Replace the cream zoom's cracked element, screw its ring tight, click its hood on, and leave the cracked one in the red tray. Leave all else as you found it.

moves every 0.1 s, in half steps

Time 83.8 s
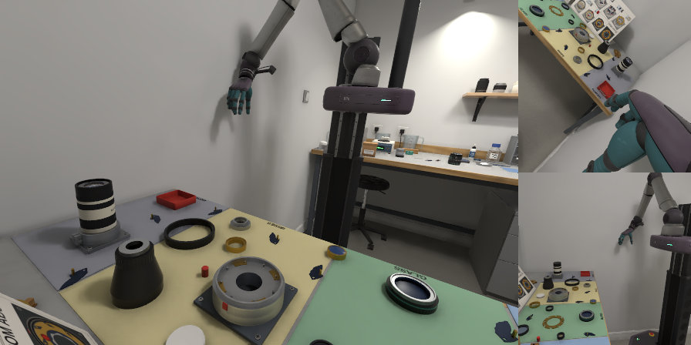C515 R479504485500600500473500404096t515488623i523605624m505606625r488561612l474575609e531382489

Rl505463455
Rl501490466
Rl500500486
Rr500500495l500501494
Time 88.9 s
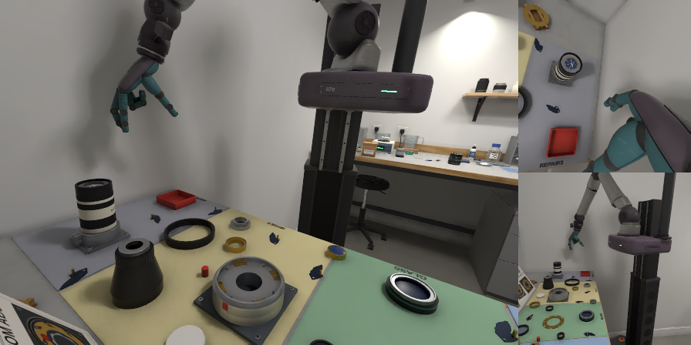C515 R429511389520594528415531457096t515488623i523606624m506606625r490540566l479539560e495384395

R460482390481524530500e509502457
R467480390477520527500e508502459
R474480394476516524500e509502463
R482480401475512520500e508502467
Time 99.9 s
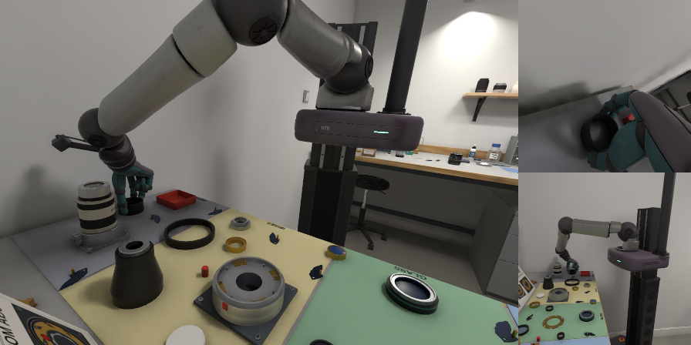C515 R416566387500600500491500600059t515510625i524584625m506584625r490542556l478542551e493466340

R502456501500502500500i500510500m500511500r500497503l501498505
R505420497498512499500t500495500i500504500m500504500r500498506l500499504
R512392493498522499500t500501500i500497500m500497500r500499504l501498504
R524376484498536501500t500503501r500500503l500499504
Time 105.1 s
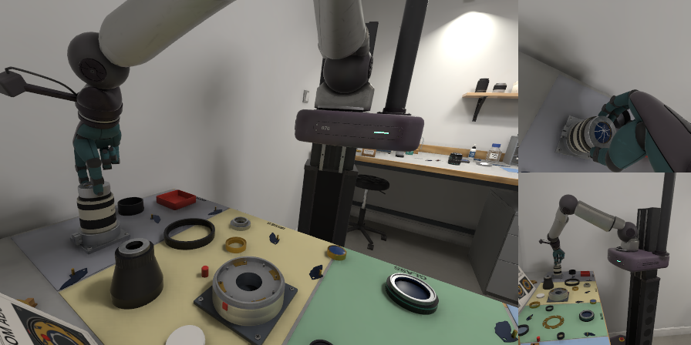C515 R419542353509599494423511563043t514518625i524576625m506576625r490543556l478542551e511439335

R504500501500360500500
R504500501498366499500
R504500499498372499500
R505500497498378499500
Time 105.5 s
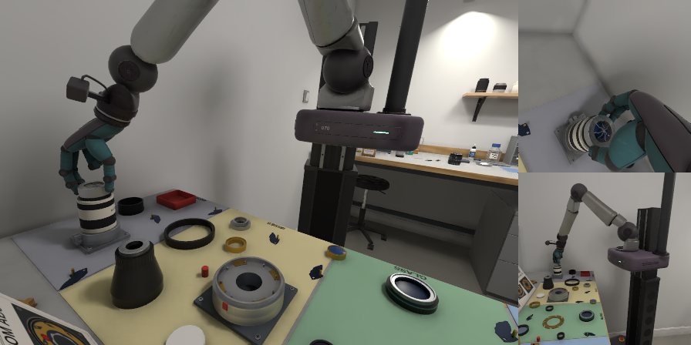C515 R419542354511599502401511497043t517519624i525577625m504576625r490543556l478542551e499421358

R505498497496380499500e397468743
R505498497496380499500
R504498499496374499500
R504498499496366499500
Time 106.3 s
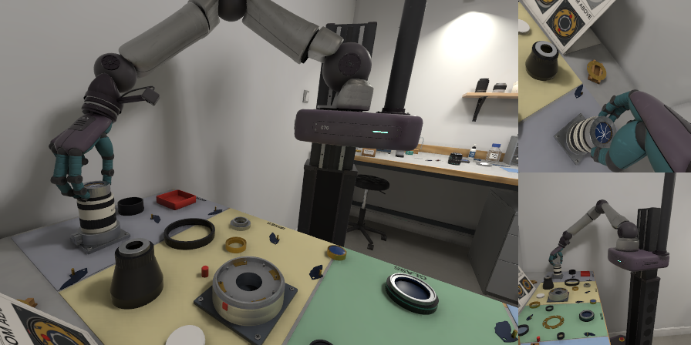C515 R419542353500599511487511401043t513518624i524576625m505576626r490543556l478542551e474433420

R501496502499354498500
R503496503501354496500
R503496503501354496500
R503498503501354496500
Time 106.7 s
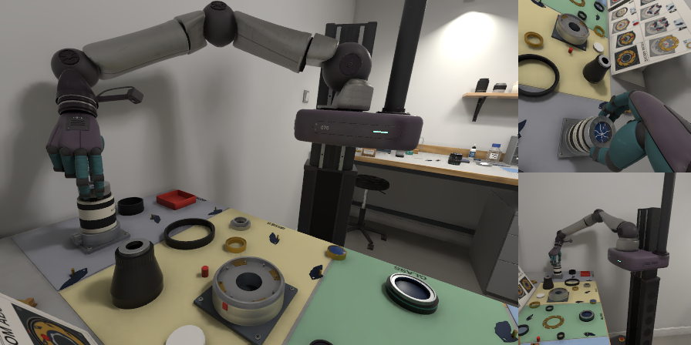C515 R419542353492599508561511421043t515518624i524576625m505576626r490543556l478542551e467449419

R503498503501354496500
R503496503502354499500
R503496503502354499500
R503496503502358499500
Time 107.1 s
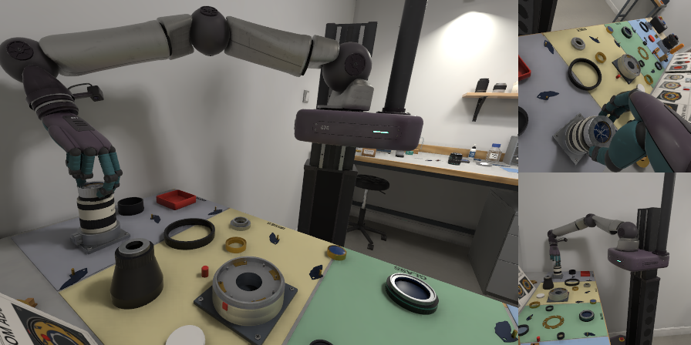C515 R419542353489599500599511487043t516518625i524576625m505576626r490543556l478542551e464458403

R503498505504376499500
R503496505504398499500
R501496504502434501500t502547480i496474493
R501496504502464501500
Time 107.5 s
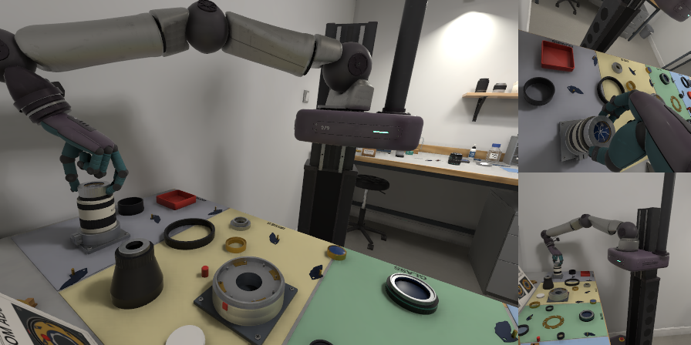C515 R419542353491599495592510538043t516518625i524576625m505575625r490543556l478542551e465459392

hold
R501498502
hold
hold
Rt500537488i498480496m501481494
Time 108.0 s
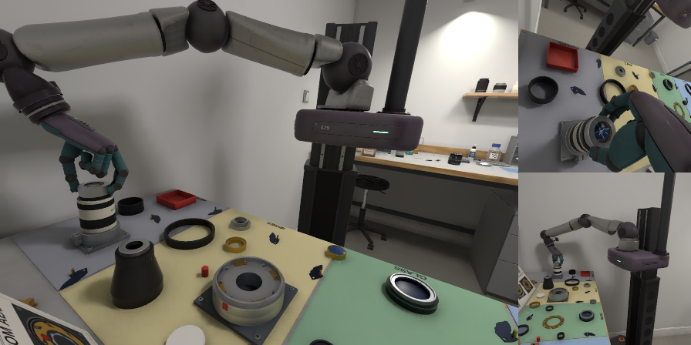C515 R419542353491600496591510541042t515518624i523576625m505575625r490543556l478542551e465459391

R502498501499502502500t500513498i499493499m501493499
R502498501499504502500t500499500i500501500m500501500
R502498501499508502500t501497500i500503500m500503500
R502496501499524502500t501496500i499505500m500504500
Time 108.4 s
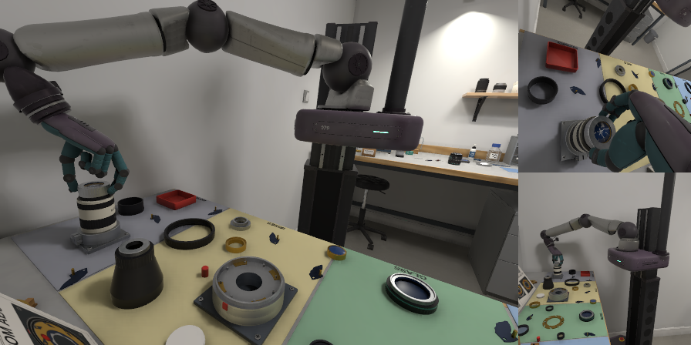C515 R419542353491599496591510540048t515515625i524579625m505578626r490543556l478542551e465459392

R502496501500548500500t501488499i499512500m500512499r500498504l500498504e497510524
R501494502500584500500t500491500i500510500m501510500r500499503l500499503
R501496502500614500500t500496500i500503500m501503500r500498506l501498505
R501496502500636500500t500501500i500496500r500500504l501500503
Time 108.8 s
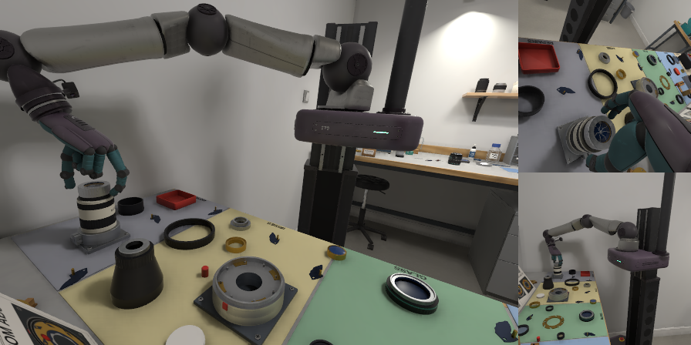C515 R419542353489599500599511505067t515506624i523589626m505588626r490541560l478540555e464459397

R502496501500646500500t500502500r500500504l500500503
R502496499498650499500t500502500r500500502l500500502e513454615
R502496499498652499500r500500502
R502496501498652499500r500500502l500500501
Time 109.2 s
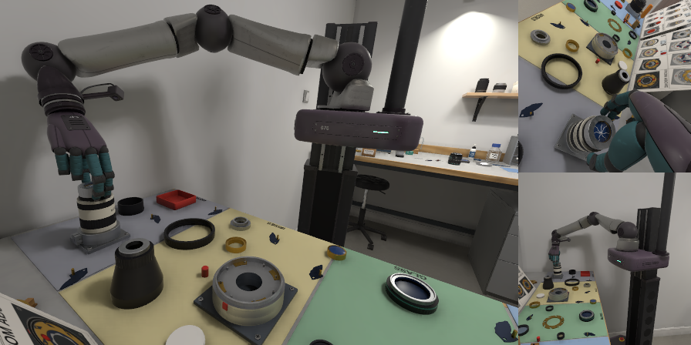C515 R419542353492599508574511434062t515508624i523585626m506586626r490541564l478540558e465453413

R502496501498652499500l501500501
R503498503498652501500r500499501
R504498501498652501500r500499501
R503498503498652501500l500499501
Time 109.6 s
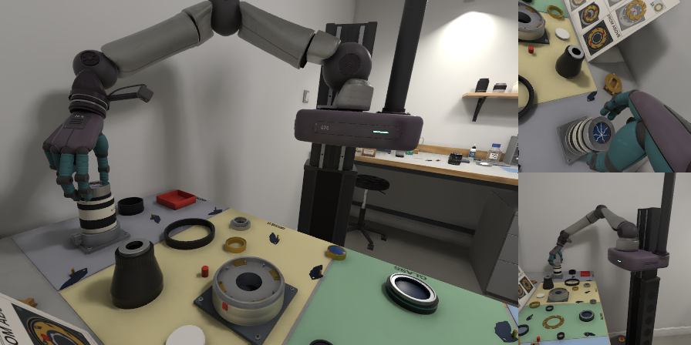C515 R419541353500599512503512401061t515509624i523585626m506586626r490540566l479540559e471439422

R503500503499652502500
R501500504499646502500
R501498504499640502500
R498496506501632504500
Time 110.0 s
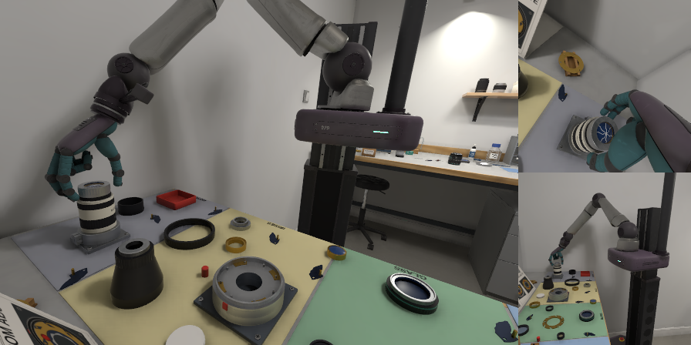C515 R420542353509599508432512428061t515509624i523585626m506586626r490540566l479539560e479422406

R498492506501624504500e582456272
R496490505501620504500e594486265
R496488505501620504500e602520268
R497488503503624505500e612552269
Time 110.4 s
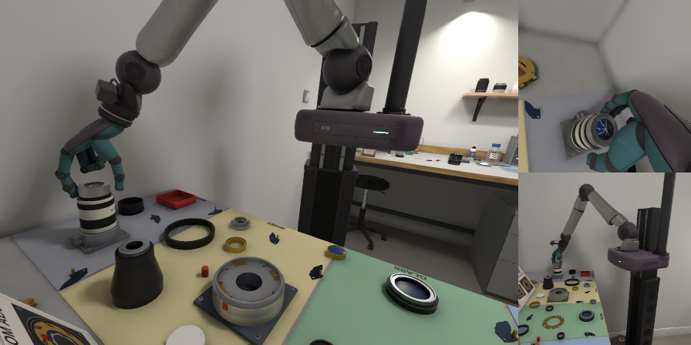C515 R420543354513599501402513485061t515509624i523585626m506586626r490540566l479539560e492417372

R498488501503632503500e613588279
R499488498505640504500e605616304
R499488496503646503500
R500490494503650503500
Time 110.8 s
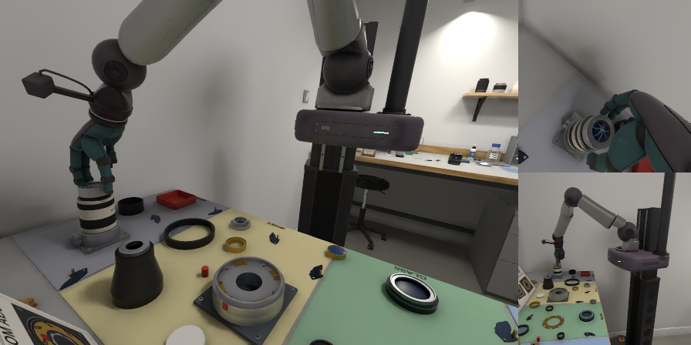C515 R419542354510599493417513554061t515509624i523585626m506586626r490540566l479539560e507431342

R501492496503652503500
R503496497504652501500
R505498497504652499500
R507500498503650497500
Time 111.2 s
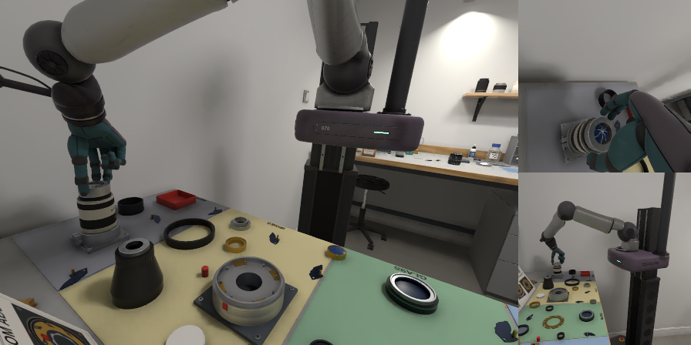C515 R419541353501599488482512598061t515509624i523585626m506586626r490540566l479539560e506449334

R506500500501650496500
R508500502501650496500
R506498502501652496500
R506498502499642496500
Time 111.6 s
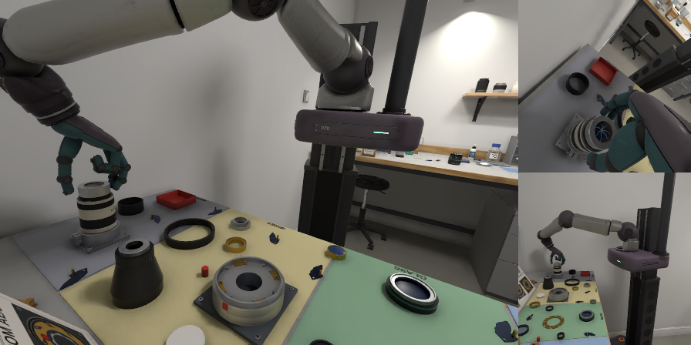C515 R419541353492599491558512580061t515509624i523585626m506586626r490540566l479539560e492458342

R506498502499620496500
R506496502499590498500
R506496500499554498500
hold
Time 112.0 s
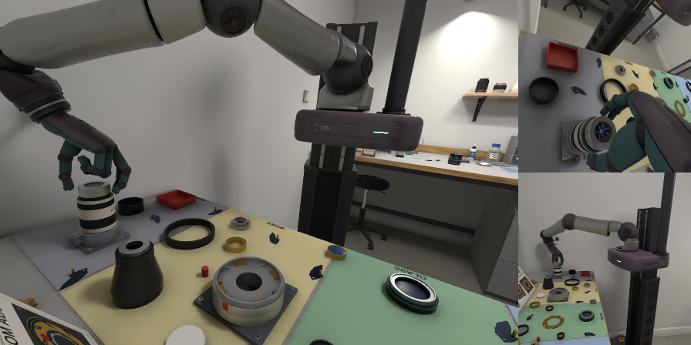C515 R419541353490599496592511537061t515509624i523585626m506586626r490540566l479539560e483461351

hold
hold
hold
hold
Rt500505500i501496500m501495500
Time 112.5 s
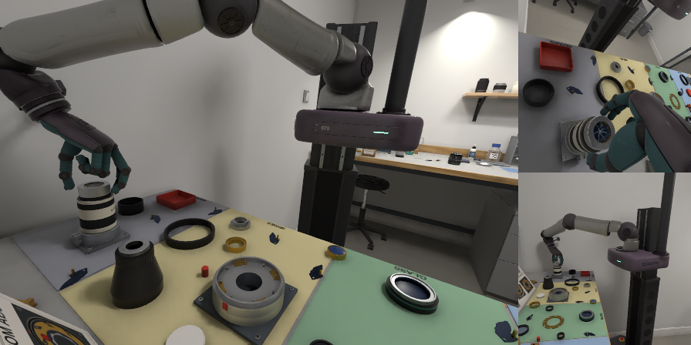C515 R419541353490599496594510533061t515509624i523585626m506585626r490540566l479539560e482461352

hold
Rt500505500i500496500m500494500
Rt500504500i500495500m500494500
Rt500504500i500495500m500494500
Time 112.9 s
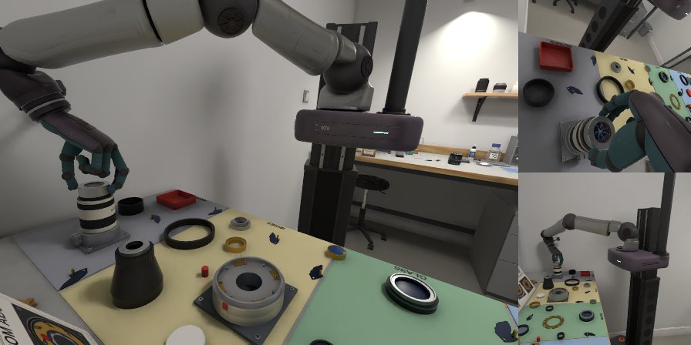C515 R419541353490599496594510534048t515515624i524579626m506578626r490540566l479539560e482461352

Rt500504500i500495500m500499499
R502500501t499500500i500499500m500498499
Rt500508499i499496499m500494498r500500499l500500499
Rt501517497i499491498m500490497r500500497l501500497
Rt502523495i499488498m500487497
R501498502500490500500r500500497l501501497
R501498502500470500500t501522495i499487498m500487497r500500497l501501497
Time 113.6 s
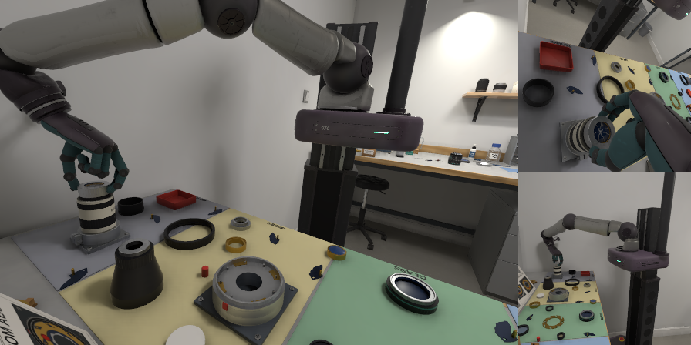C515 R419541353490599496593510534044t516517624i524577625m506577625r490540563l479539557e482461352

R501498502500440500500r500500497e529504465
R501498502499404502500r500500497l500500498
R501498502499376502500
R501498502501358502500t502522495i498488498r500501497l500500498
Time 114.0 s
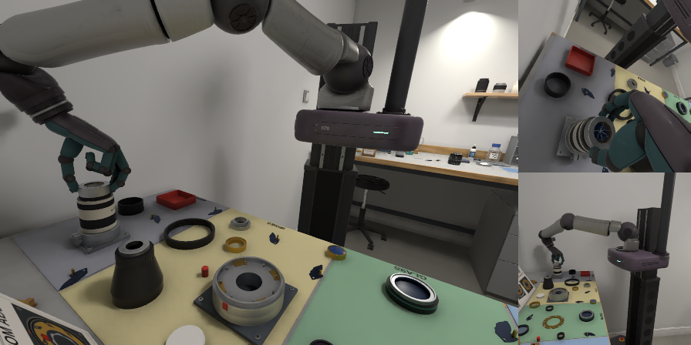C515 R419541353492599492572511569044t515517624i525577625m507577625r490540560l479540554e488460345

R499498502502352501500
R499498502502348501500
R499498502502348501500r499501499l500501499
R500498500502346501500
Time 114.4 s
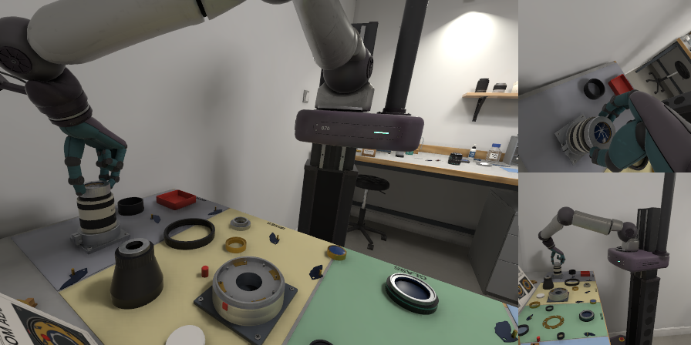C515 R419541353500599489501511599044t515517624i524576625m506577625r490541557l479540552e503452335

R502498501502346501500
R502498501502346501500t503523495r500501499l500501499
R502498501499348502500
R502500501499348502500
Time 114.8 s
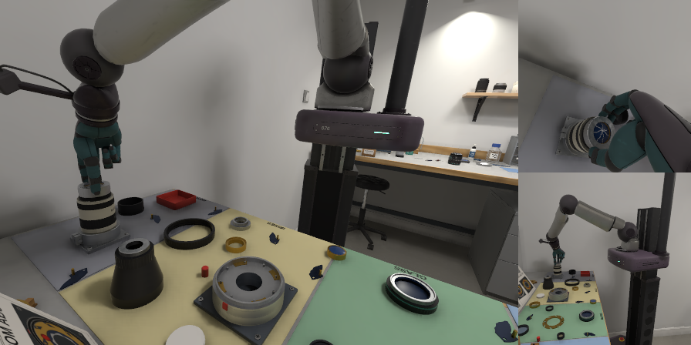C515 R419541353509599493428511569044t516517624i524576625m506576625r490542556l478541551e510437337

R504500499499352502500
R504500499499362502500
R505498497499372502500
R505498497498378501500t498523495m499489498r500501499e399450729
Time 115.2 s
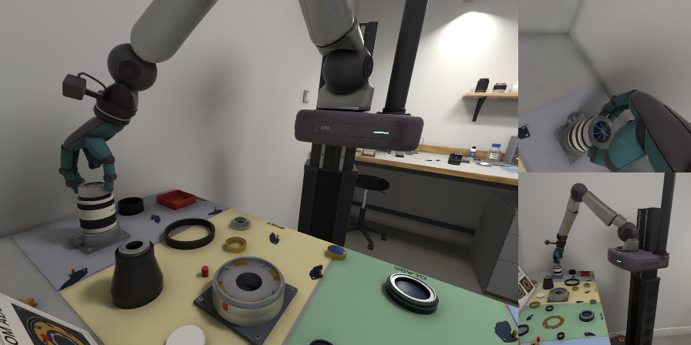C515 R419542354511599501401511501044t518517624i524577625m506576625r490542556l478542551e497419362

R505498497498382499500
R505498497498380499500
R504498499498376499500
R504498501496370499500t502522496i499487498m501487497
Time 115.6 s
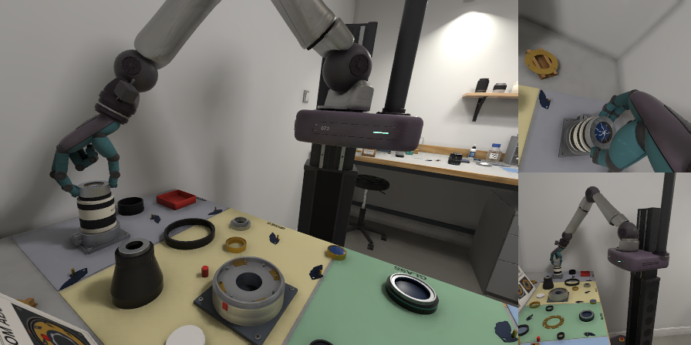C515 R419542353509599508420512441044t513518624i524577625m505577625r490543556l478542551e483418396

R501496502496362499500
R501496502496356499500
R503496505496352499500t505523495i499489498
R503496505497350497500
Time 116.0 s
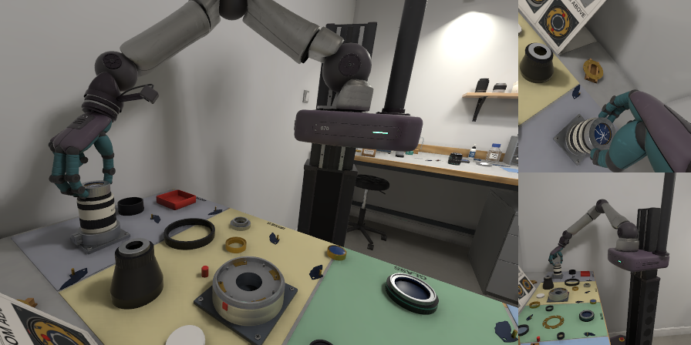C515 R419541353501599512482512402044t513516624i524575625m506576625r490543556l478542551e473434422

R503498505499348498500
R503498505499348498500
R503498505499348498500
R503498505501348498500
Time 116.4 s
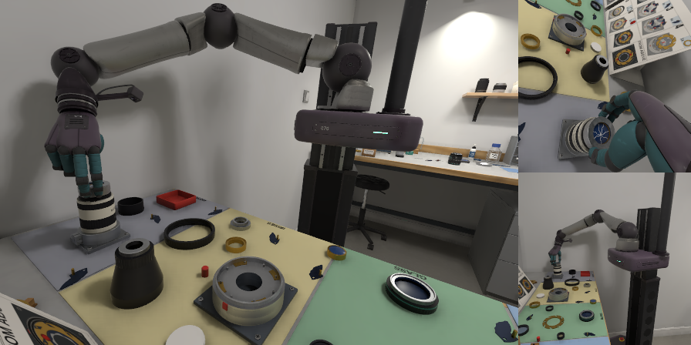C515 R419541353493599509559511420044t516516624i524576625m506576625r490543556l478542551e466451418

R503498505501350498500
R503498505500350500500
R503498505502350501500
R501498504502362501500
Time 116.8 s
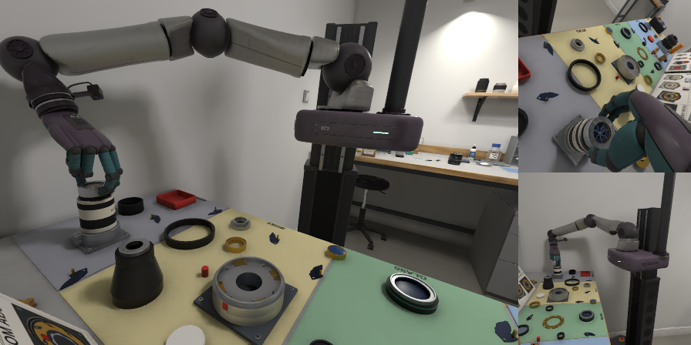C515 R419541353489599500599511487044t516517624i524576625m506576625r490543556l478542551e464459402

R501496504502382501500
R499494502502416499500
R499488502502452501500
R501486502
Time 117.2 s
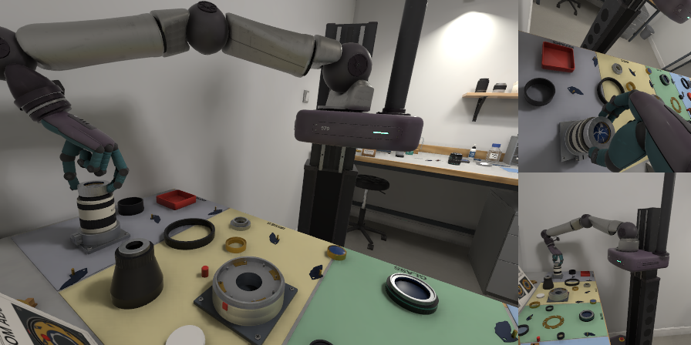C515 R419541353491599496592510539044t516517624i524576625m506576625r490543556l478542551e465459393

R501488502
hold
hold
hold
R504478501500498500500
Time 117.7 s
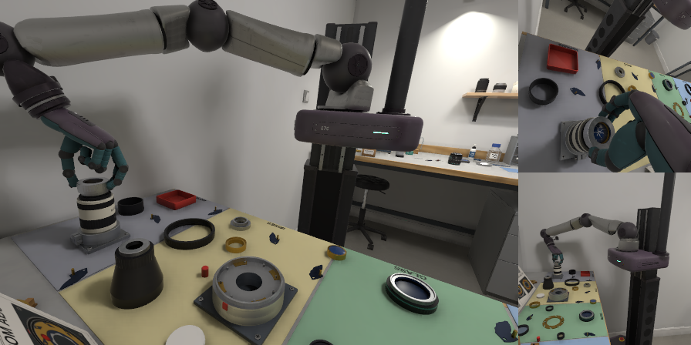C515 R419540353490599496590510541044t516517624i524576625m506576626r490543556l478542551e465458393

R512456502500496500500e502476513
R538432505500492500500
R569420506500488500500
R601424510500486500500
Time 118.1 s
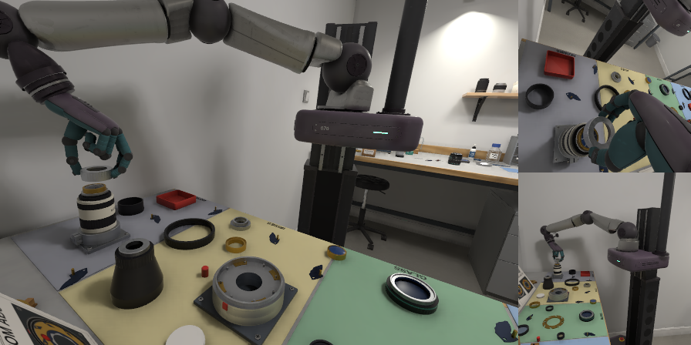C515 R423532354491599495589510545044t516517624i524576625m506576626r490543556l478542551e466451397

R624438512500484500500
R640456515500484500500
R646470515500484500500e539416558
R650480516501484498500e537428551
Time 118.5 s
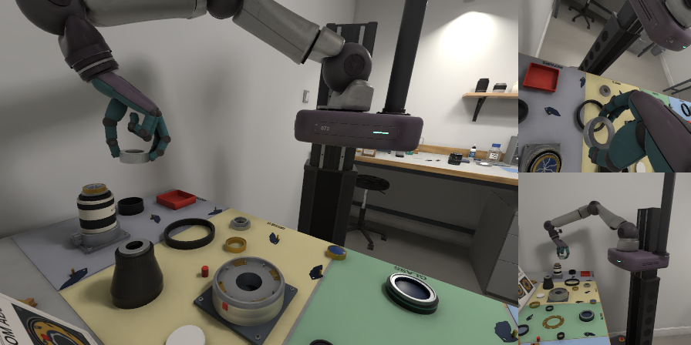C515 R442524356490599495585511552044t516517624i524576625m506576626r490543556l478542551e472435407

R650490514501486498500e535438542
R650498514501486498500e534446533
R650506514501486498500
R650514514501486498500
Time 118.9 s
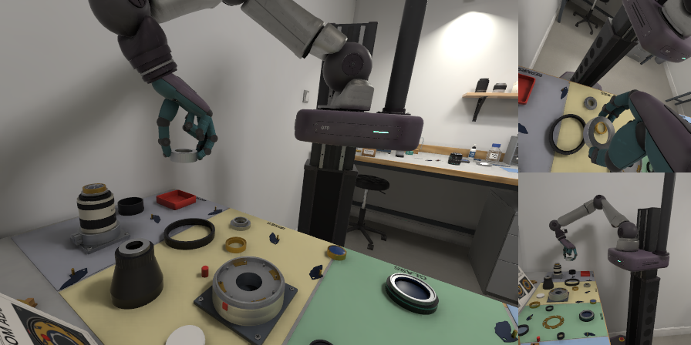C515 R465523358491599494580511559044t516517624i524576625m506576626r490543556l478542551e477425413

R650520516499486498500
R648528516499486498500t500524494m500489497
R644536514498486499500
R640546513500486500500e498498479
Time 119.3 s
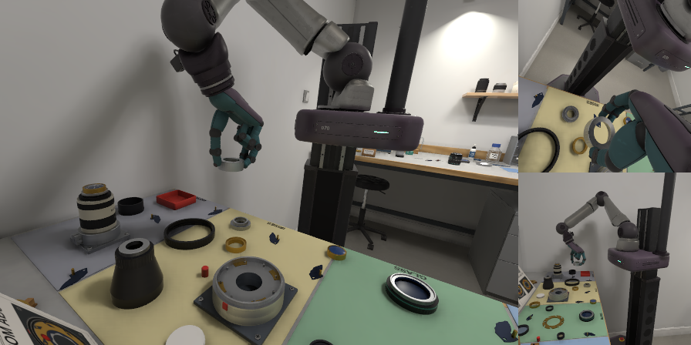C515 R488527360492599493575511565044t515517624i524576625m506576626r490543556l478542551e480420413

R636554512500486500500
R630566512501486498500
R624578512501486498500
R611594513501488498500
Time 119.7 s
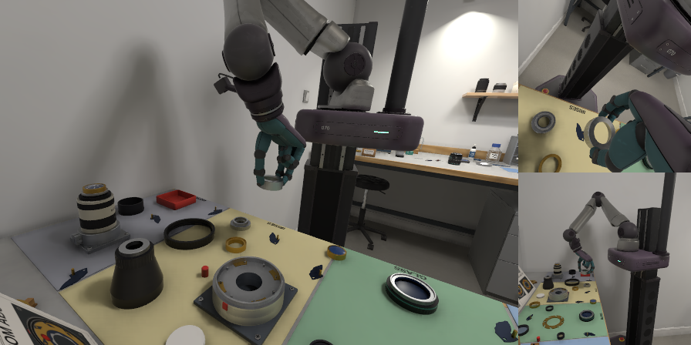C515 R508537362492599493570511570044t515517624i524576625m506576626r490543556l478542551e478423406

R597606511499488498500
R575614508498488499500t502523495
R553616506498490499500e469592411
R532602505500492500500
